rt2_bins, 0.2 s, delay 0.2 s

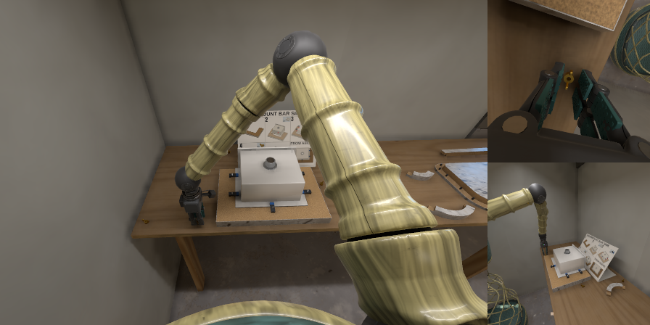R 657 -9 875, 0 0 -100, -96 29 0, 25. Base. Head -19 41. Camera 131 -28 1609, 71 -24 -66, -32 -95 0

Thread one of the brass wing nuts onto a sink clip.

0 128 128 128 128 128 128 199 128 128 128 128 128
